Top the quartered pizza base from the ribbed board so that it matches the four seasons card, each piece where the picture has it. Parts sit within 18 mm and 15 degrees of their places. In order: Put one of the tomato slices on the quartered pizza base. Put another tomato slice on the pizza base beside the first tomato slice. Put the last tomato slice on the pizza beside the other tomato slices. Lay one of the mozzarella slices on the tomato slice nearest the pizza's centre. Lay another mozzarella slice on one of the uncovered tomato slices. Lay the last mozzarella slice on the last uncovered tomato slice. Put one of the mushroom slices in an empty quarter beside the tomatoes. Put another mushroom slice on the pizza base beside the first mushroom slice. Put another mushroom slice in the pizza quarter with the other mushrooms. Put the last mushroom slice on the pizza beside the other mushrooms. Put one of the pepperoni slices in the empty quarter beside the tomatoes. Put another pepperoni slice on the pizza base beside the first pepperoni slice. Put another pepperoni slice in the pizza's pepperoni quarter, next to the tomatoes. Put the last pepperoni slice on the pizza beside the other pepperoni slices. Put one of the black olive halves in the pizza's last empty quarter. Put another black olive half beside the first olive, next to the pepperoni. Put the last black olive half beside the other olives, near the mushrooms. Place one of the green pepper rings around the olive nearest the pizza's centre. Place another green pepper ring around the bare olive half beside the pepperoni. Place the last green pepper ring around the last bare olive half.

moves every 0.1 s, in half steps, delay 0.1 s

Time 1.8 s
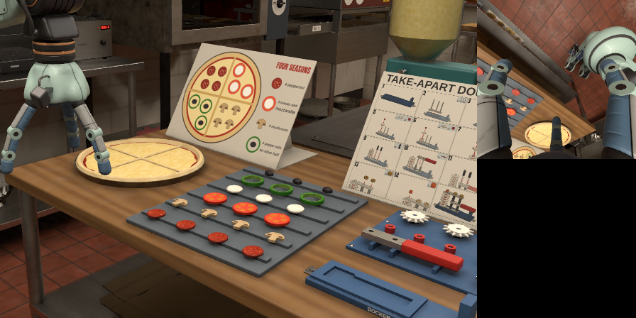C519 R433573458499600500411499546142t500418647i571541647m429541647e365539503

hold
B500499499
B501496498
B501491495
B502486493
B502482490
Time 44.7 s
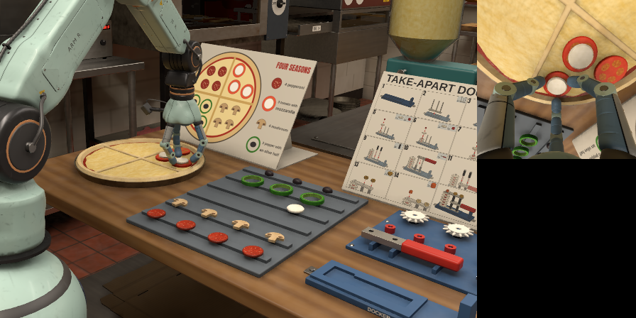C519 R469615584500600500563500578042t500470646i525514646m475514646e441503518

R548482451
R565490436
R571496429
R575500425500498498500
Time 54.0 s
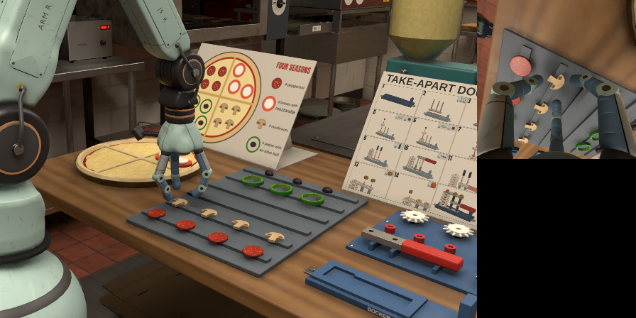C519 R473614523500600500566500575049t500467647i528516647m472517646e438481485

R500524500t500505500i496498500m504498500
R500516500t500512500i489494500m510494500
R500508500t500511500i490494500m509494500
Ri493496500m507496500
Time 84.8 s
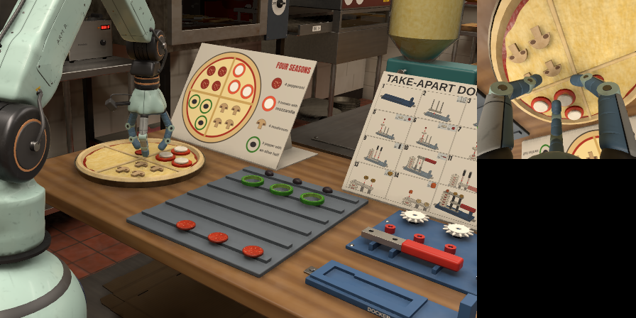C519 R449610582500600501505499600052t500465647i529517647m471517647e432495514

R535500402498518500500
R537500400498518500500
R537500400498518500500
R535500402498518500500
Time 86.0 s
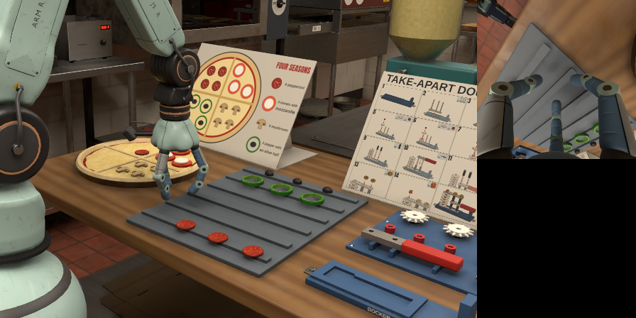C519 R472610516500600501545500589051t500466647i529517647m471517647e434478480

R530512422498518498500
R522508443498518498500
R513504465498516500500
R507502484498510500500
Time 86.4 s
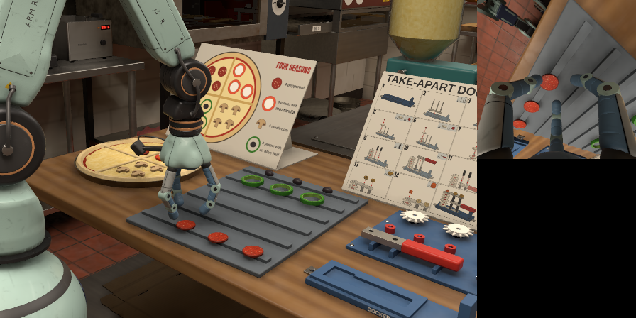C519 R478612500500600501557500582051t500466647i529517647m471517647e436477475

hold
hold
hold
R500516500
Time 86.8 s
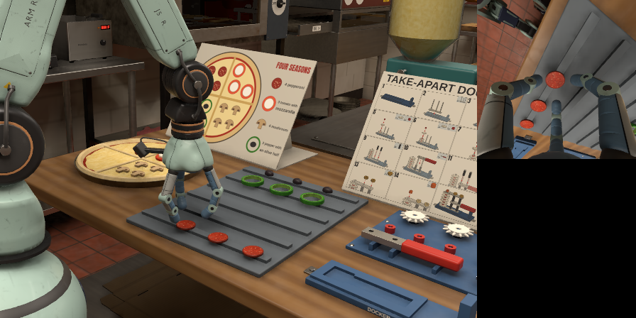C519 R479612498500600500561500579051t500466647i529517647m471517647e436477475

R500530500t500501500i499500500m501500500
R500532500t500504499i495497499m505497499
R498524500t500505500i496498500m504498500
R498514500t500512500i490494500m510494500
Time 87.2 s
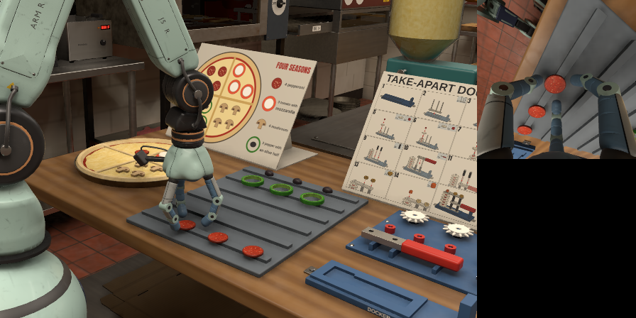C519 R479617498500600500561500579050t500467646i528516646m472516646e440479477

R500506500t500511500i491495500m509495500
Rt500503499i496498499m504498499
Rt500507497i492496496m508495496
Rt500508496i489493494m511493494
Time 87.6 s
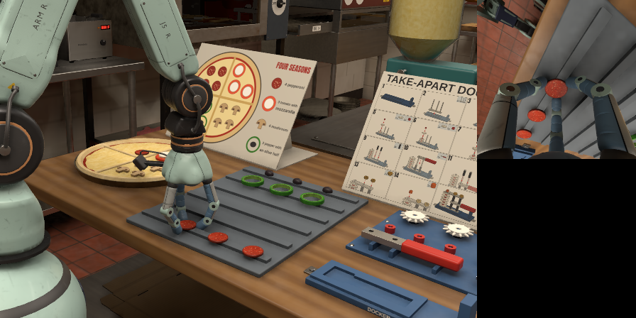C519 R479619497500600500561500579035t500474647i522513647m478513647e442480478

R500504502t500509497i490494496m511494496
R500500502m510495496
R500484502
R497466508
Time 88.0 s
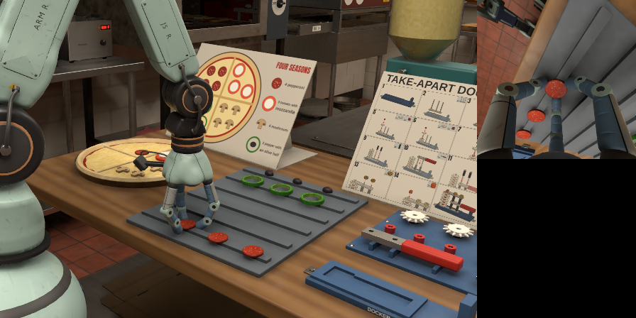C519 R479619498500600500561500579032t500475646i521512646m480512646e442480478

R486458529500508500500
R476462554500516500500
R466476578500520500500
R461490591502520502500
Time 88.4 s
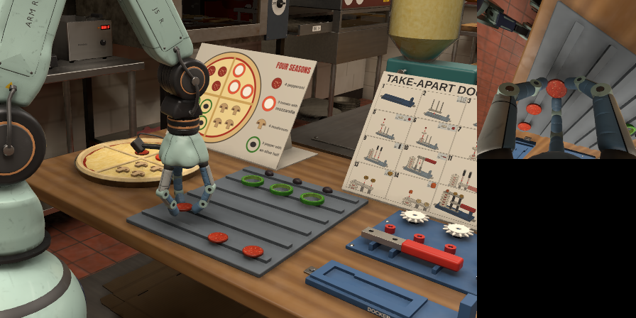C519 R476611504500600500565500576031t500476646i520511646m481512645e435477476

R459498599502520502500
R457500599502520502500
R457502597502520502500
R457500597502520502500
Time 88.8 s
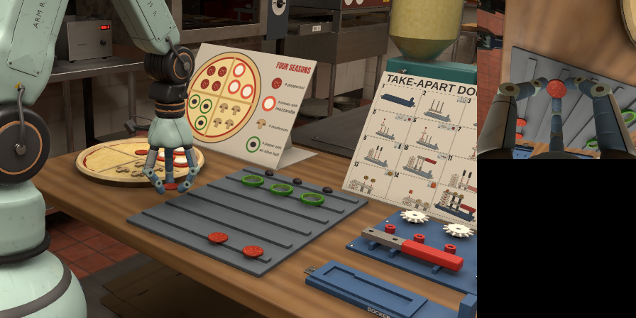C519 R467610525500600499576500565030t500476646i520511645m481511645e434479483

R457500599502520500500
R459502599502518500500
R459502597502518502500
R459500597502520502500
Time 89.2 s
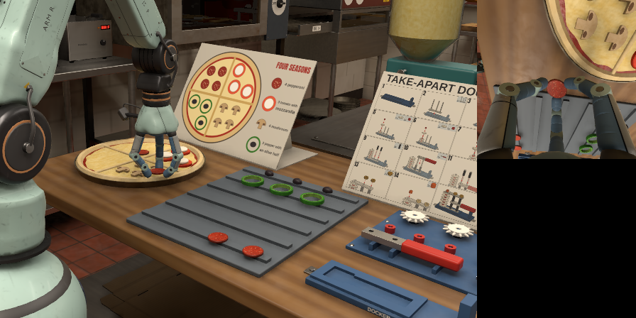C519 R458610546501600499585500553030t500476646i520511645m481511645e433483493

R459500597502520502500
R457500597502520502500
R457502599502518500500
R459502599502518500500m507495497
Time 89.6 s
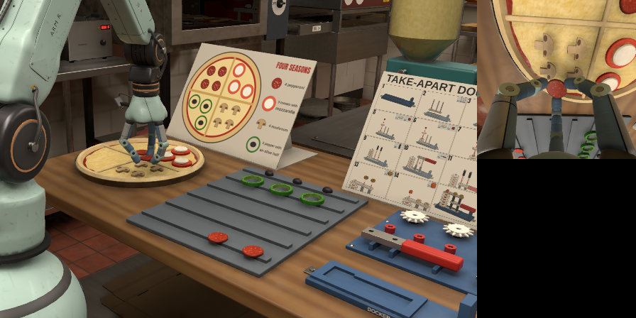C519 R448610570500600499593500538030t500476646i520511645m481511645e430491509

R459500597502520502500
R459500595502520502500
R459500595502518500500
R459502595502518500500
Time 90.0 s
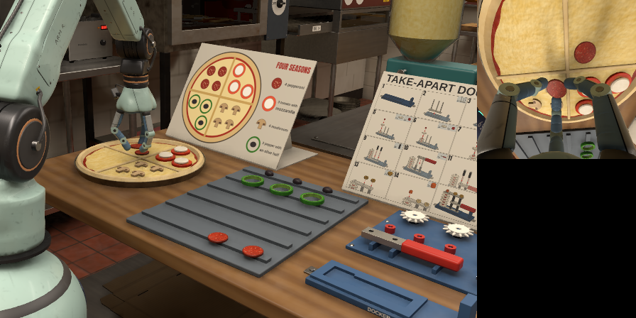C519 R440610589500600499597500525030t500476646i519511645m481511645e428498518

R462504588502520500500
R469510576502520500500
R476518556502518500500
R485524535502518500500
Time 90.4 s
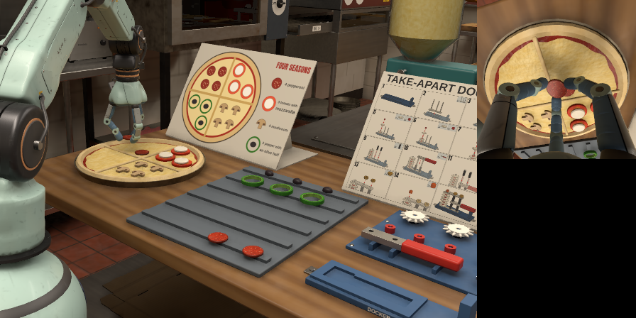C519 R432611608500600499599500511030t500476646i519511645m481511645e424510530

R493526516
R500524504t500505499i494497498m506496498
R500518500500500500500t500502499i498499499m502499499
R500510500t500499500i501501500m499501500
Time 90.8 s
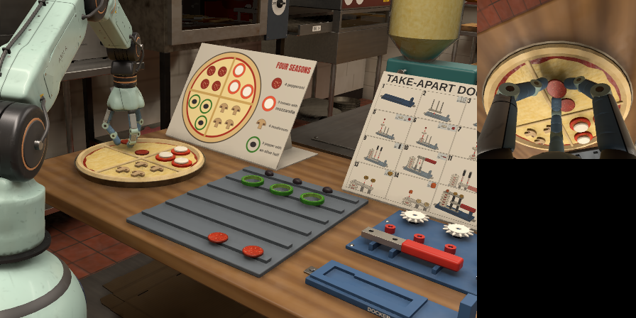C519 R430616613500600500600500502030t500476646i519511645m481511645e423516534

R500506500t500497500i503502500m497502500
Rt500495500i504502500m496502500
Rt500493500i507504500m494504500
Ri505503501m495503501
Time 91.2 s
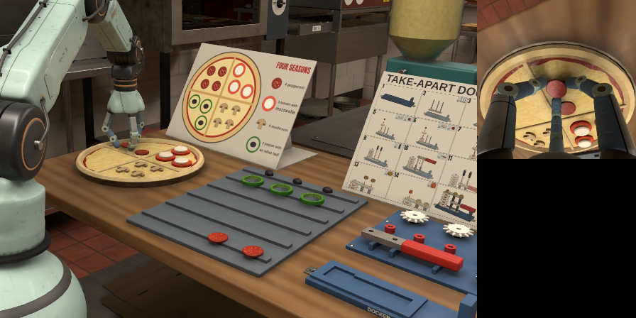C519 R430618613500600500600500502036t500473646i522513646m478513646e423517535

R500496500t500497501i504502501
R500480498t500498501m498501501
R503466492t500496501i503502500m497502500
R516464467500492500500t500498500
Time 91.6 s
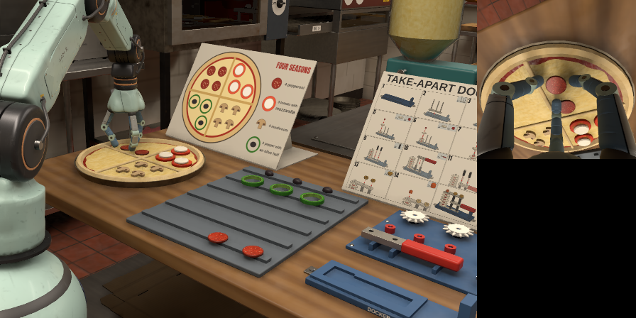C519 R430616613500600500600500502047t500468647i527515647m473515646e423516534

R530472442500486500500m498501500
R542484421500484500500
R549494407500482500500
R551498401500482500500
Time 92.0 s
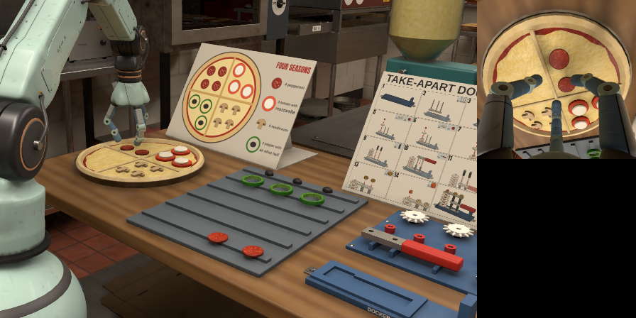C519 R436610601500600500599500511052t500466647i530517646m471517646e426505526

R551500401498482500500
R551500401498482500500
R549500403498482500500
R551500401498482500500
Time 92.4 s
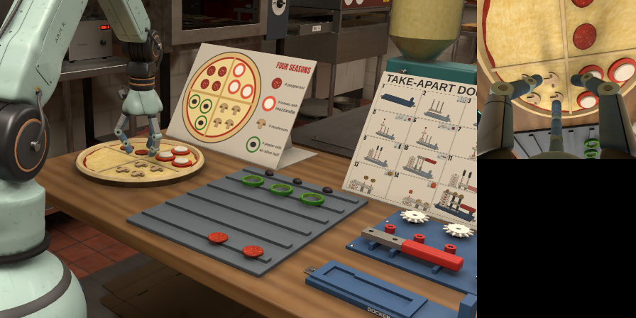C519 R447610580500600501597500525052t500466647i530517646m471517646e431494513

R551500401498482500500
R551500401498482498500
R549500403498482498500
R551500401498482500500
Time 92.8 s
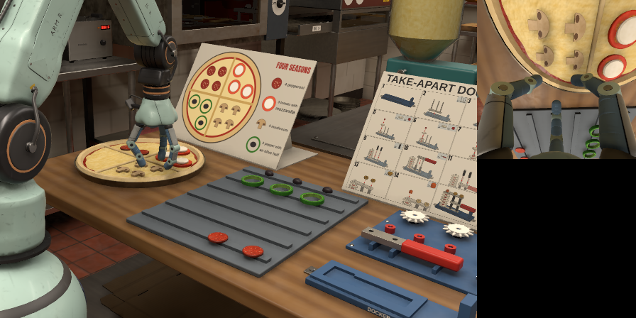C519 R458610558500600501592500538052t500466647i530517646m471517646e434486500

R551500401498482500500
R551500401498484498500
R551500401498484498500
R551500403498482498500
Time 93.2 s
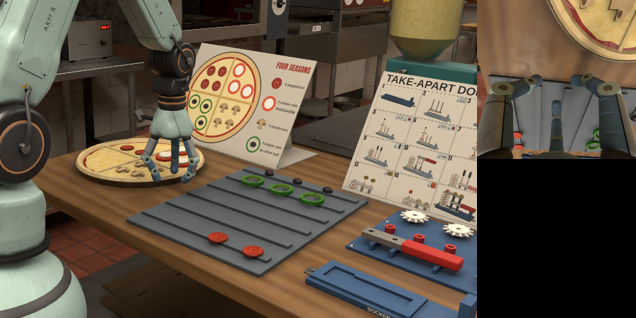C519 R469610536500600501587500550052t500466647i530517646m471517646e436482489

R551500403498482498500
R553500404498482500500
R553500404498482500500
R551504401498482498500
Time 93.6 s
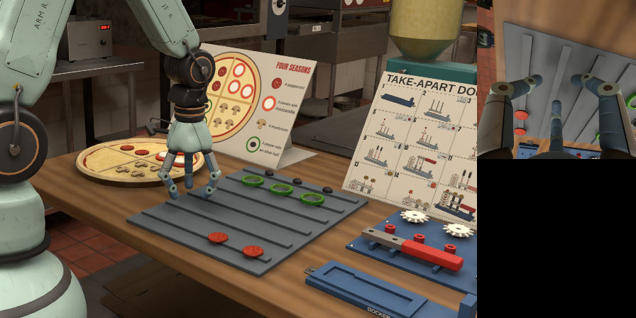C519 R480610514499600501579500562052t500466647i530517646m471517646e438479480

R551506403496482498500
R546510413496482498500
R539512427498482498500
R530508446498484500500
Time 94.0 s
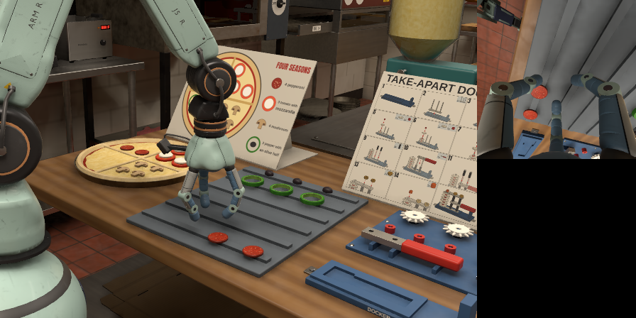C519 R490611494500600501569500572052t500466647i530517646m471517647e441479474

R521504465498484500500
R509502485
hold
hold
